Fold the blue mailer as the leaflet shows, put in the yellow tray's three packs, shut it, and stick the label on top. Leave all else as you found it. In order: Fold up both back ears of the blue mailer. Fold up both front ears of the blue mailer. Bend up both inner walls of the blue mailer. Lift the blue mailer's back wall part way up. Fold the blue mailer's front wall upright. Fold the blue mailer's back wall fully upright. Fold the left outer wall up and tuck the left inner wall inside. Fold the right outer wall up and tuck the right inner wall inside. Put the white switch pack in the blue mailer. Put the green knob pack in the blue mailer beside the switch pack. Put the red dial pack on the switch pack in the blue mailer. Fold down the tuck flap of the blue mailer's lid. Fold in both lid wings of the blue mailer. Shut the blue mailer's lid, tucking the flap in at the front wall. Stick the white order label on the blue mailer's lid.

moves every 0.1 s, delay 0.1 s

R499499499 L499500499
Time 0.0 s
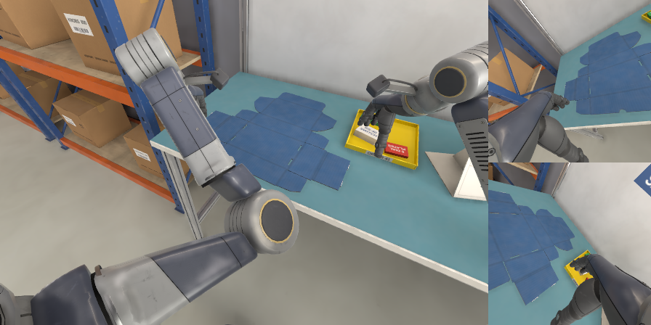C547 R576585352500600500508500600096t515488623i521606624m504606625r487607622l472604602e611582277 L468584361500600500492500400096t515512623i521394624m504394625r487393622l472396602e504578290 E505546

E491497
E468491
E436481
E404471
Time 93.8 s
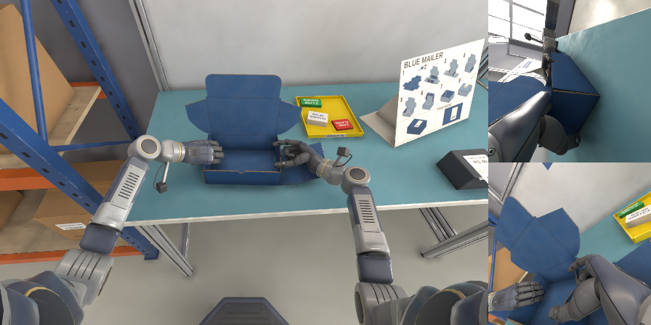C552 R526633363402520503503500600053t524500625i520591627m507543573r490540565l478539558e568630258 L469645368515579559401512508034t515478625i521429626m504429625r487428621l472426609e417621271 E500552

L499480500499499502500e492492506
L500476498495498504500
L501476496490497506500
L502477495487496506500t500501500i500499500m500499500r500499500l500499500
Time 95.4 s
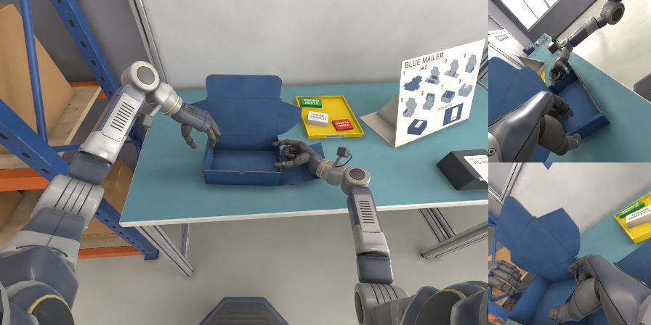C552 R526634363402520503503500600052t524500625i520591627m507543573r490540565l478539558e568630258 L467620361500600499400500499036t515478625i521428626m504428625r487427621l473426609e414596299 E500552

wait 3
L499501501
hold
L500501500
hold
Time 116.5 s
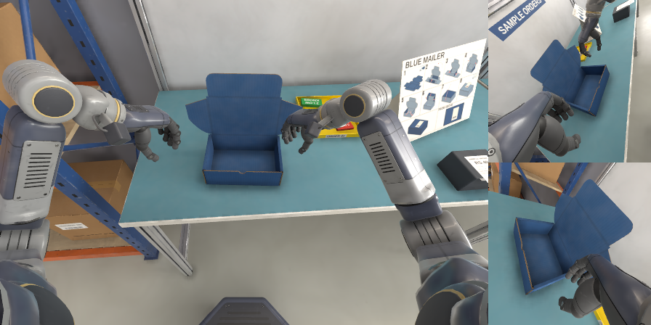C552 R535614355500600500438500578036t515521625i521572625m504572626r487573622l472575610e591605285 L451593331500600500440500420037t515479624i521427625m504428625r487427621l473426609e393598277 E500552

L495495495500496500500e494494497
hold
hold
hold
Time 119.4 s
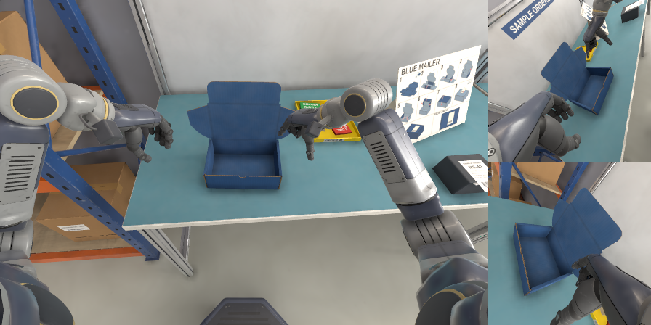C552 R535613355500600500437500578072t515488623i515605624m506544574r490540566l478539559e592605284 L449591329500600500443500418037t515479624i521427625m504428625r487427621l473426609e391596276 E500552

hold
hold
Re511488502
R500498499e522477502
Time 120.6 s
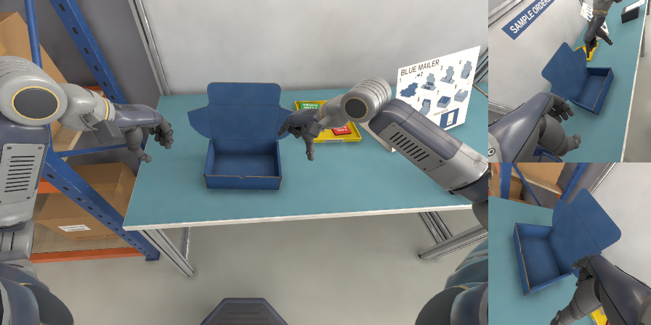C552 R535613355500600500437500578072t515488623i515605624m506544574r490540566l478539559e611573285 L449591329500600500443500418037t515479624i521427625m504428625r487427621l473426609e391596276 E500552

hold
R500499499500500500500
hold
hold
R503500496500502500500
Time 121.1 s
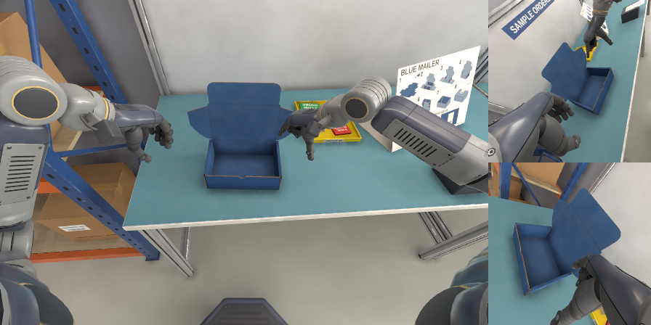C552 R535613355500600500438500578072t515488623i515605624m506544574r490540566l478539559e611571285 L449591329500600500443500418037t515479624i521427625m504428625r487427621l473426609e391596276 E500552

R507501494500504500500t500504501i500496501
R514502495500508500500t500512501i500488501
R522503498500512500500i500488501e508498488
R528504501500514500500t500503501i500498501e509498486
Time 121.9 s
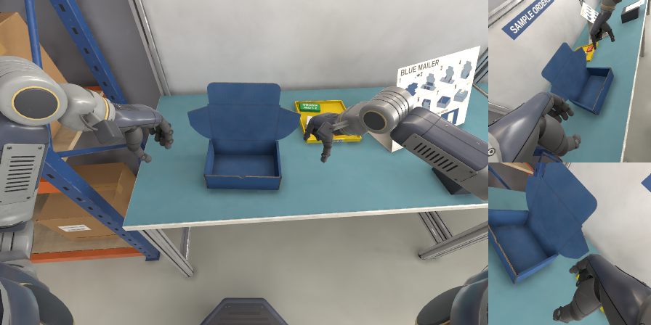C552 R553616356500600500467500595050t515502625i515591627m506544573r490540565l479539559e618572274 L449591329500600500443500418037t515479624i521427625m504428625r487427621l473426609e391596276 E500552

R531505504500517499500
R531505505500518500500t500505500i500495500m500500497r500500497
R532504505500518500500t500496499i500504499m500500503r500500503l500500503
R533504505500517499500t500499499i500504499e503500494
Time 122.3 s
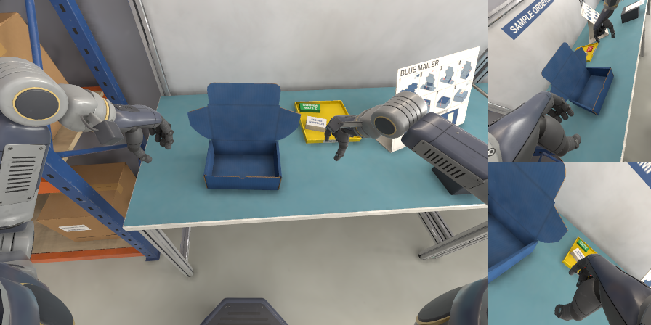C552 R568619358500600500494500600041t515508625i515585627m506544570r490540562l479539556e619574270 L449592329500600500443500418037t515479624i521427625m504428625r487427621l473426609e391596276 E500552

R531504505500517499500t500496499i500504499l500500502e502498497
R531504504500517500500l500500501e501499498
R532505504500517500500
R532505505500517499500
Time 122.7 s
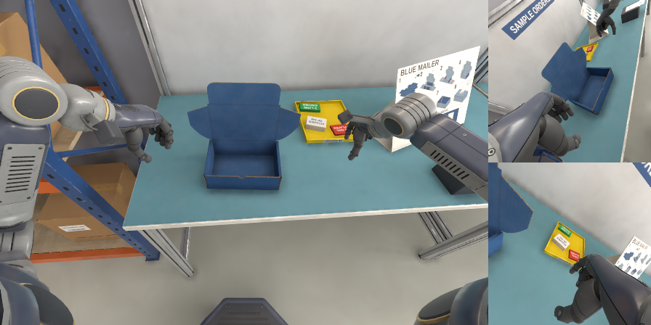C552 R582621361500600499521501598048t516504624i515590626m506544574r490540566l478539559e620574268 L449591329500600500443500418037t515479624i521427625m504428625r487427621l473426609e391596276 E500552

R531504505500517499500
R529504504501516500500
R526504503501514500500e499499503
R520502502500511499500
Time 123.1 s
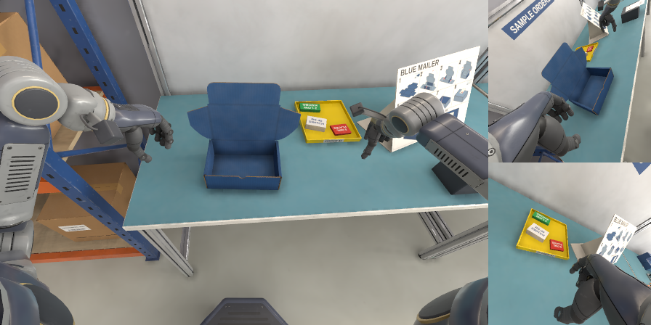C552 R596623363500600500545500589048t516504624i515590626m506544574r490540566l478539559e620574268 L449591329500600500443500418037t515479624i521427625m504428625r487427621l473426609e391596276 E500552

R512500501500507499500
R505500500
R501500499500501500500
hold
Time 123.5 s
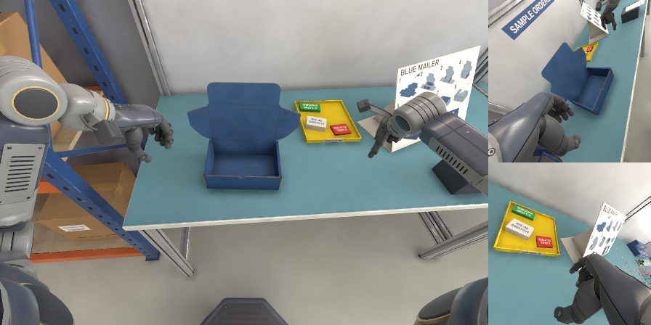C552 R601624364500600500553500585048t516504624i515590626m506544574r490540566l478539559e620574269 L449591329500600500443500418037t515479624i521427625m504428625r487427621l473426609e391596276 E500552

hold
hold
hold
R499499500
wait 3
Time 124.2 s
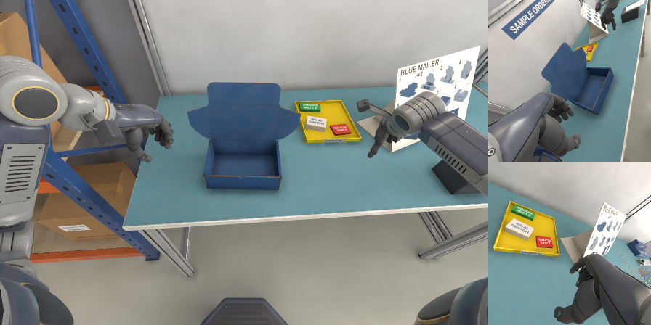C552 R600624364500600500553500585048t516504624i515590626m506544574r490540566l478539559e619574269 L449591329500600500443500418037t515479624i521427625m504428625r487427621l473426609e391596276 E500552

B503498504
B512492515
B524484530
B536478544
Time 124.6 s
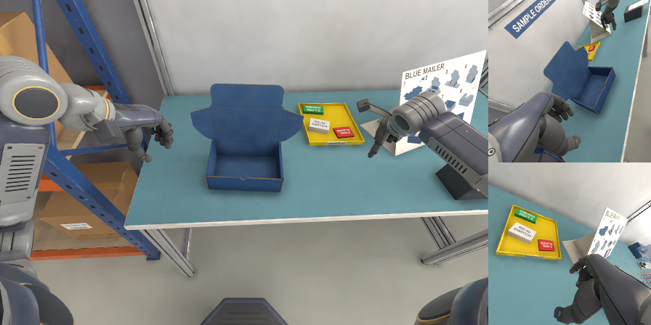C552 R601623365500600500553499585048t516504624i515590626m506544574r490540566l478539559e621574272 L450591330501600500443501418037t515479624i521427625m504428625r487427621l473426609e393596279 E500552

B544474552
B547472556
B545473554
B539476548
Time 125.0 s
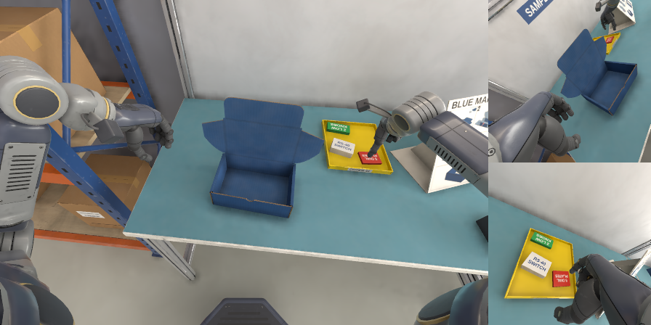C552 R600625364500600499553501585048t516504624i515590626m506544574r490540566l478539559e618574268 L449591329500600499443499418037t515479624i521427625m504428625r487427621l473426609e390596275 E500552

B529482537
R497495494 B517489523
hold
hold
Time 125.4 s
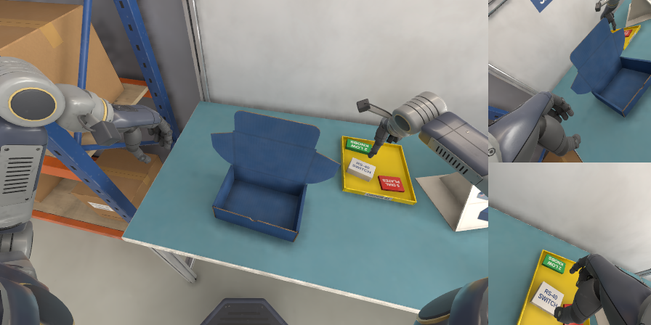C552 R600624363500600499553501585048t516504624i515590626m506544574r490540566l478539559e619574267 L449591328500600500443500418037t515479624i521427625m504428625r487427621l473426609e390596274 E500552

hold
hold
hold
hold
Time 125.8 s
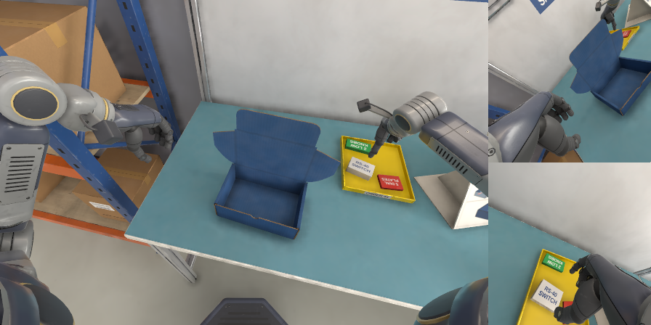C552 R601624365500600500553500585048t516504624i515590626m506544574r490540566l478539559e620574270 L449591330500600500443500418037t515479624i521427625m504428625r487427621l473426609e391596277 E500552

hold
hold
hold
hold
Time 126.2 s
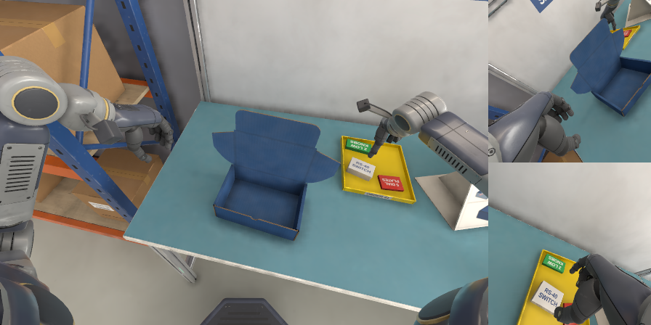C552 R600624364500600500553500585048t516504624i515590626m506544574r490540566l478539559e619574269 L449591329500600500443500418037t515479624i521427625m504428625r487427621l473426609e391596276 E500552

R500504498
R501511498
R501520497
R501525496
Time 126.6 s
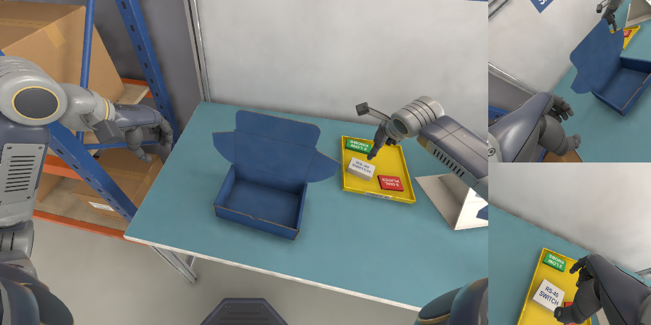C552 R601629363500600500553500585048t516504624i515590626m506544574r490540566l478539559e619577268 L449591329500600500443500418037t515479624i521427625m504428625r487427621l473426609e391596276 E500552

R500522497
R500515498e498506500
R500508499e499501501
hold
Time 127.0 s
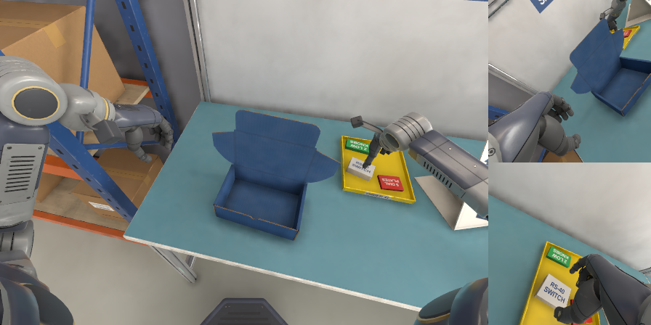C552 R601636363500600500553500585048t516504624i515590626m506544574r490540566l478539559e618581267 L449591329500600500443500418037t515479624i521427625m504428625r487427621l473426609e391596276 E500552

R499499499
hold
R499500499
R499504499
R499510499
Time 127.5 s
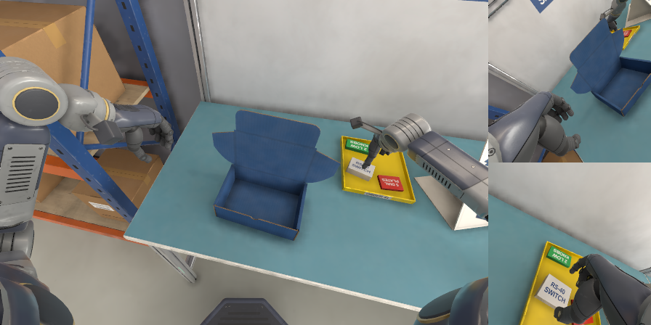C552 R601637363500600500553500585048t516504624i515590626m506544574r490540566l478539559e618581267 L449591329500600500443500418037t515479624i521427625m504428625r487427621l473426609e391596276 E500552

R499517499501500500500
R499521500
R500520500
R499518499e497506503
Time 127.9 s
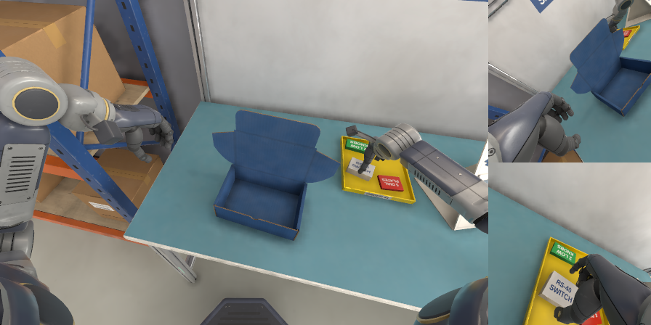C552 R601646364500600500553500585048t516504624i515590626m506544574r490540566l478539559e616586267 L449591329500600500443500418037t515479624i521427625m504428625r487427621l473426609e391596276 E500552

R500516499
R500512499
R500508499
R500505499
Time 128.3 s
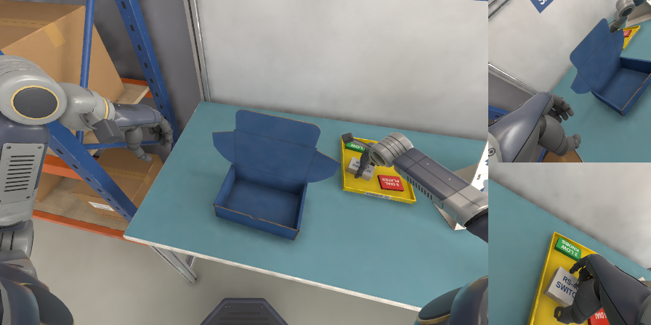C552 R601652363500600500553500585048t516504624i515590626m506544574r490540566l478539559e615588267 L449591329500600500443500418037t515479624i521427625m504428625r487427621l473426609e391596276 E500552

hold
hold
hold
Rt500506500i500496500
hold
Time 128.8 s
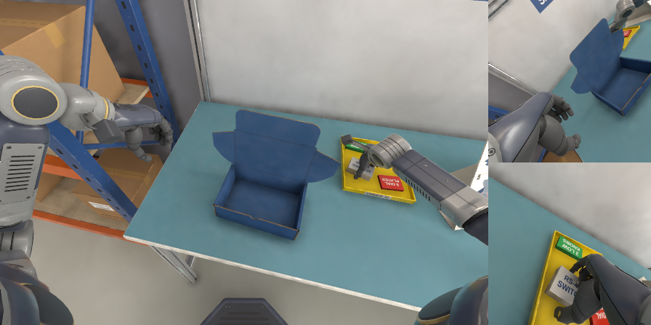C552 R601652363500600500553500585047t516505624i515589626m506544574r490540566l478539559e615588267 L449591329500600500443500418037t515479624i521427625m504428625r487427621l473426609e391596276 E500552

Rt500506500i500495500
Rt500505500i500495500
Rt500505500
Ri500495500
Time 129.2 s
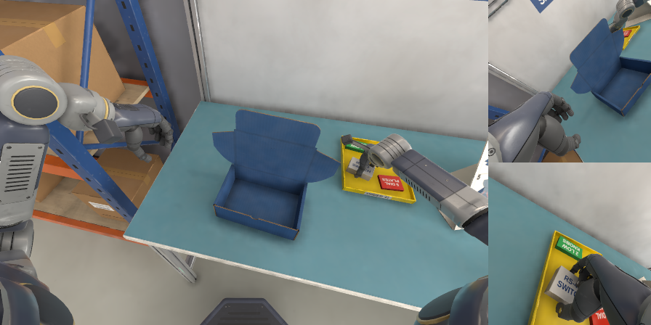C552 R601652363500600500553500585036t516512624i515583626m506544574r490540566l478539559e615588267 L449591329500600500443500418037t515479624i521427625m504428625r487427621l473426609e391596276 E500552

Rt500504500i500495500
Rt499500500i500499500
Rt500505500i500496500m500500499r500500499l501500499
Rt501509499i501491499m500500497r500500497l501500497
Rt501511499i501489499
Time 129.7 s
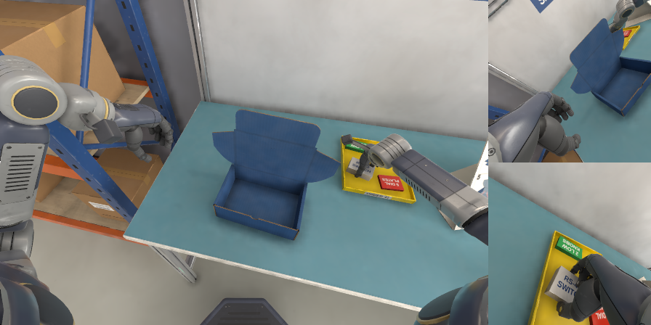C552 R601652363500600500553500585034t515513624i515581626m506544573r490540565l479539559e615588267 L449591329500600500443500418037t515479624i521427625m504428625r487427621l473426609e391596276 E500552

Rm500500497r500500497l501500497
Rt501512499i501488499m500500497r500500497l501500498
Rm500500497r500500497l500500498
Rm500500497r500500497l500500498
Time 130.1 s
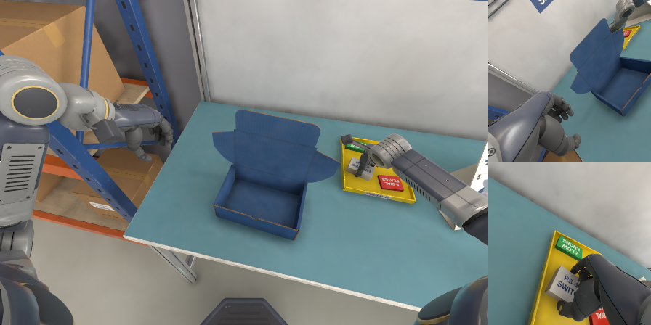C552 R601652363500600500553500585033t516514624i515580625m506544569r490540561l479539555e615588267 L449591329500600500443500418037t515479624i521427625m504428625r487427621l473426609e391596276 E500552

hold
Rm500500497r500501497l500501498
hold
Rm500500497l500501498
Rm500501498r499501499
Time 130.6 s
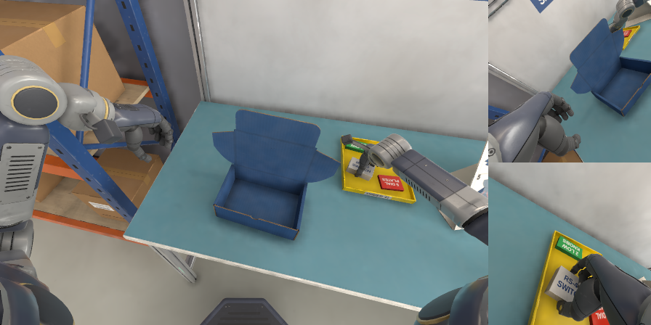C552 R601652363500600500553500585033t516514624i515580625m506544565r491541557l479540552e615588267 L449591329500600500443500418037t515479624i521427625m504428625r487427621l473426609e391596276 E500552

hold
hold
R500494499m500500499r500501499l500501499
R500488499
R500480499
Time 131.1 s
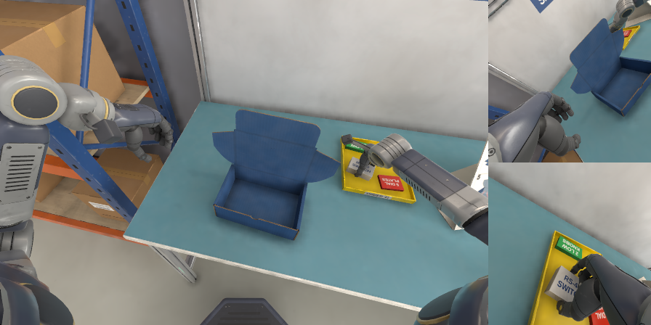C552 R601651363500600500553500585033t516514624i515580625m506545563r490542556l478541551e616587267 L449591329500600500443500418037t515479624i521427625m504428625r487427621l473426609e391596276 E500552

R499472498e505486502
R499465499e506481503
R500460499e505480505
R500455499e505479504
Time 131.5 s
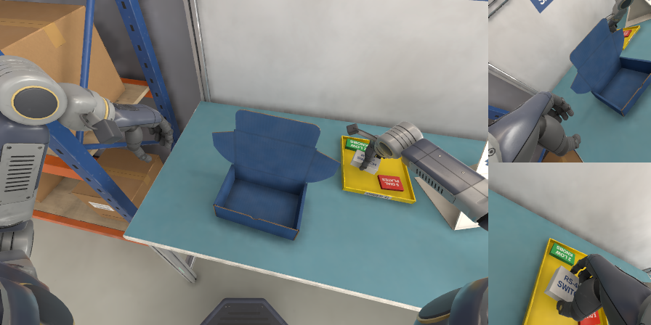C552 R601638363500600501553499585033t516514624i515580625m506545562r490542556l478542551e618580267 L449591329500600500443500418037t515479624i521427625m504428625r487427621l473426609e391596276 E500552

R499451499e505477504
R499448498e504473506
R499447498e503473506
R499446499e502474505
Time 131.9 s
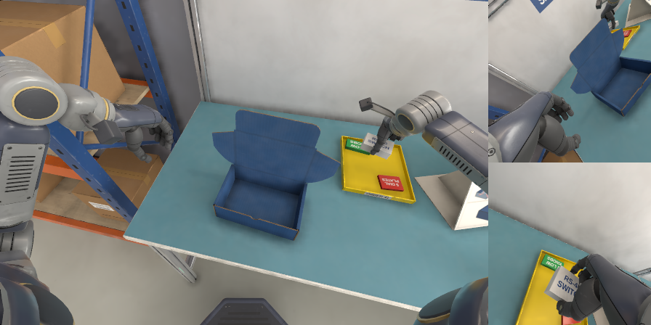C552 R601616363500600501553499585033t516514624i515580625m506545562r490542556l478542551e621569268 L449591329500600500443500418037t515479624i521427625m504428625r487427621l473426609e391596276 E500552

R500447499e500473507
R500447499e499473507
R498448498e498474507 Le500500500
R493456492500498500500e499476501
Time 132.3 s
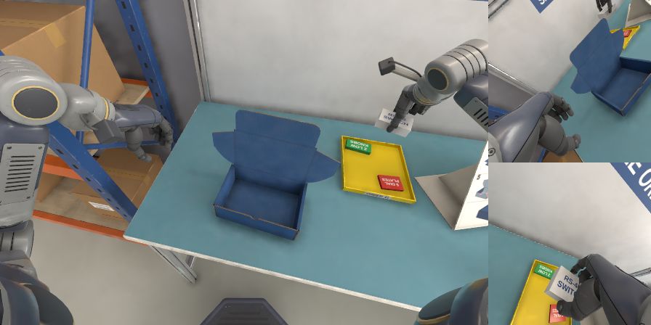C552 R601593363500600501553499585033t516514624i515580625m506545562r490542556l478542551e621557271 L449591329500600500443500418037t515479624i521427625m504428625r487427621l473426609e391596276 E500552

R487467484500496500500e501484496
R478480474500493500500e504493489
R470491465500489500500
R466497461500488500500
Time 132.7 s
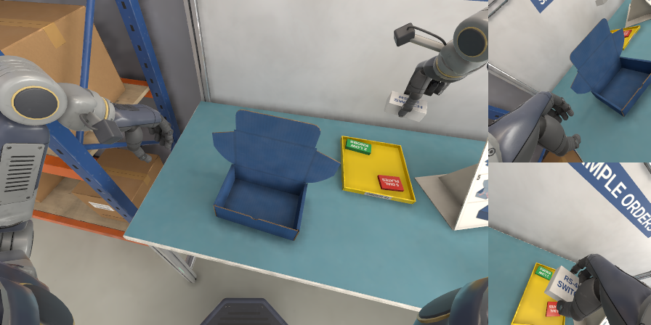C552 R593580355500600501545499589033t516514624i515580625m506545562r490542556l478542551e622553265 L449591329500600500443500418037t515479624i521427625m504428625r487427621l473426609e391596276 E500552

R465499460500488500500
R464500460499487501500e504504486
R464500460499487501500e503502488
R464500460499487500500e503501490
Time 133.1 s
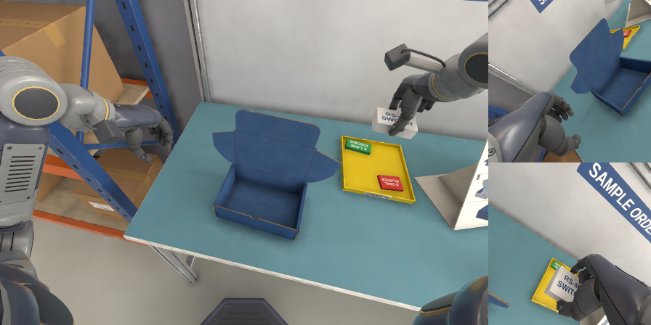C552 R578580337500600501527499596033t516514624i515580625m506545562r490542556l478542551e624555259 L449591329500600500443500418037t515479624i521427625m504428625r487427621l473426609e391596276 E500552

R464500460500487500500e501502494
R464500460500487501500e500503497
R464500460499488501500e500499501
R464500461499488500500e498494507
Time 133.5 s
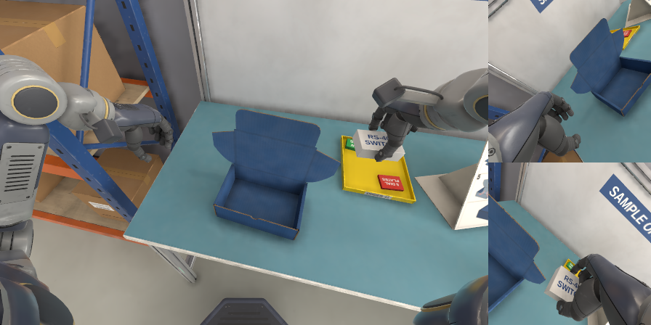C552 R562580320500600501508499600033t516514624i515580625m506545562r490542556l478542551e625555257 L449591329500600500443500418037t515479624i521427625m504428625r487427621l473426609e391595277 E500552

R462500465500488500500e496490514
R459500476500490501500
R456499489499492501500e482485549
R452499503499494501500e469492568
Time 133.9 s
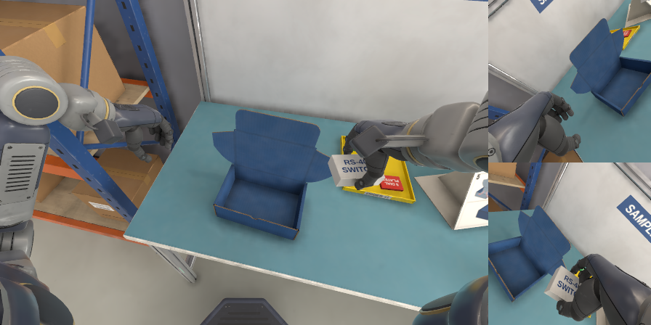C552 R545580308501600501492499600033t516514624i515580625m506545562r490542556l478542551e620549270 L449591330500600500443500418037t515479624i521427625m504428625r487427621l473426609e391596277 E500552

R449500513499496501500e458494571
R449500515500497500500
R449499515500497500500
R450498514500496500500
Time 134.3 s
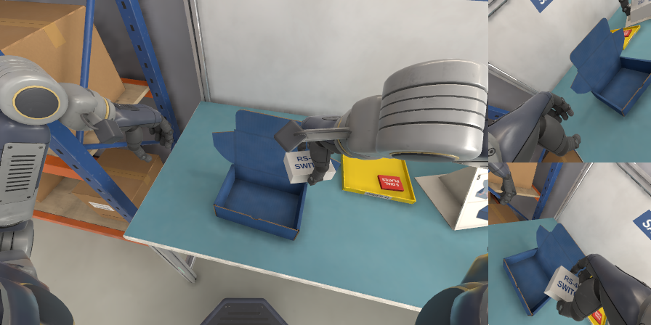C552 R523580313501600500486500599033t516514624i515580625m506545562r490542556l478542551e601543296 L449591329500600500443500418037t515479624i521427625m504428625r487427621l473426609e391596276 E500552

R451499514501497501500
R454503514501497501500e459492524
R461509514501497500500e465496518
R474522514e478509514
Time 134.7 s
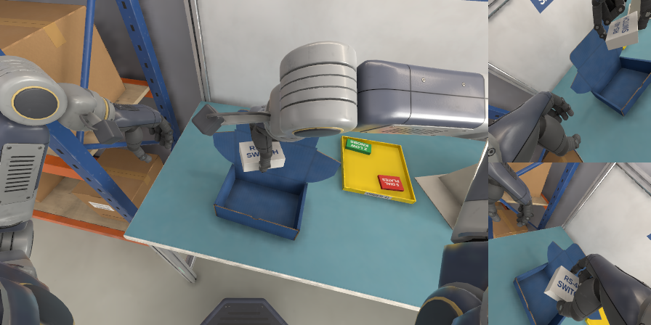C552 R502581320501600500481500598033t516514624i515580625m506545562r490542556l478542551e582539307 L449591329500600500443500418037t515479624i521427625m504428625r487427621l473426609e392596276 E500552

R488535512500499501500e492517508
R498544511
R504548510
R506550510e508528501
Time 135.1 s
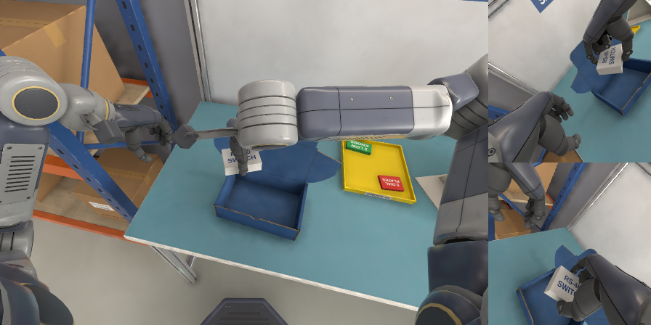C552 R496598326501600500480500598033t516514624i515580625m506545562r490542556l478542551e580548310 L449591329500600500443500418037t515479624i521427625m504428625r487427621l473426609e392596276 E500552

R506551510e506527500
R505549510e505527500
R505545508e504523498
R504533506
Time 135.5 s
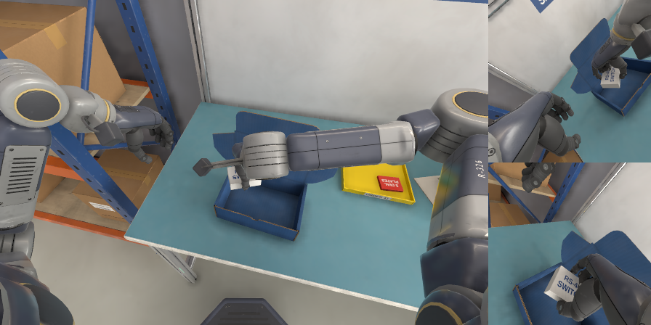C552 R498621331500600500479500598033t516514624i515580625m506545562r490542556l478542551e582560310 L449592329500600500443500418037t515479624i521427625m504428625r487427621l473426609e392596276 E500552

R503519504
R502509501
R501502499
hold
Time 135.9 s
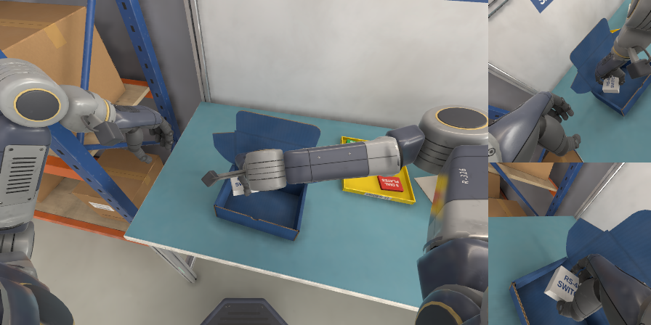C552 R499629332500600500479500598033t516514624i515580625m506545562r490542556l478542551e582564310 L449592329500600500443500418037t515479624i521427625m504428625r487427621l473426609e392596276 E500552

hold
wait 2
R502499499
hold
R501499499
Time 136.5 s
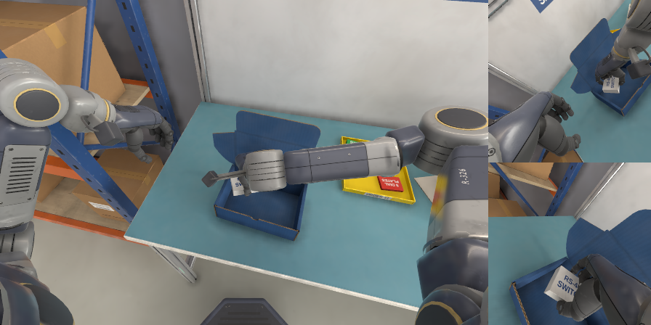C552 R499629332500600500479500598033t516514624i515580625m506545562r490542556l478542551e583564310 L449592329500600500443500418037t515479624i521427625m504428625r487427621l473426609e392596276 E500552

hold
hold
R501506500
R501515500
R501526499e498513500
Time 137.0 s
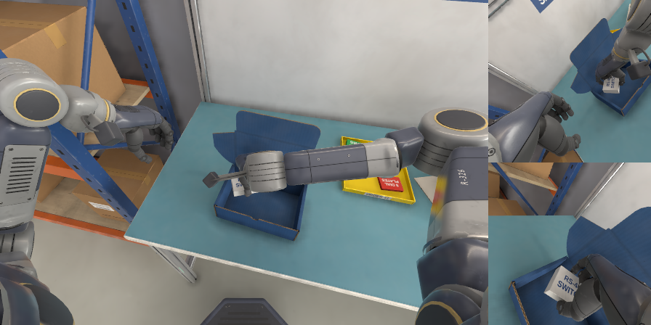C552 R499632333500600500479500598033t516514624i515580625m506545562r490542556l478542551e583566310 L449592329500600500443500418037t515479624i521427625m504428625r487427621l473426609e392596276 E500552

R501535499e495517500
R501536499
R501532499
R501524499
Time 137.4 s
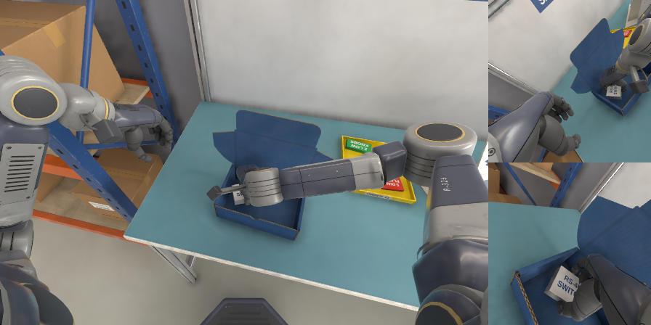C552 R500647333500600500479500598033t516514624i515580625m506545562r490542556l478542551e581574309 L449591329500600500443500418037t515479624i521427625m504428625r487427621l473426609e392596276 E500552

R500517498
R500510498e497504500
R501506499t501509499i500491499r500501500
Rt500503500i500497500
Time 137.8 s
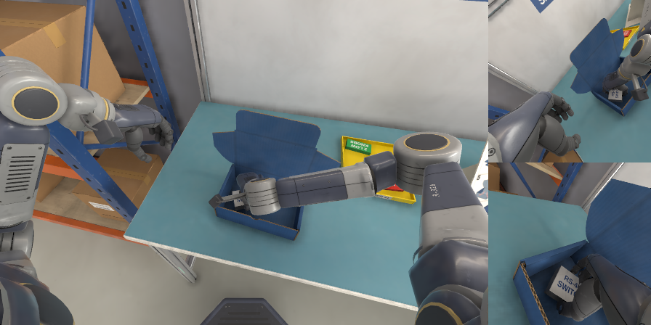C552 R499653333500600500479500598033t516514624i515580625m506545562r490542556l478542551e580577309 L449591329500600500443500418037t515479624i521427625m504428625r487427621l473426609e392596276 E500552

R501500499t500499500i500501500r500499500
Rt500498500i501502500r500499500
Rt500497500i500503500
Rt500496500i500504500
Rt500494500i500505500m500499505r500500503l500499503
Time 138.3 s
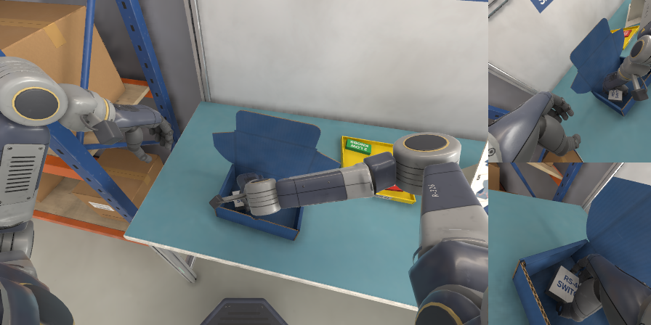C552 R499653333500600500479500598038t516511624i515583626m506545562r490541556l478542551e580577308 L449591329500600500443500418037t515479624i521427625m504428625r487427621l473426609e392596276 E500552

Ri500503500m500499506r500499503
Rm500501507r500499507l501498506
Rt499499500m500500506l501499503
Rm500500505l500500502
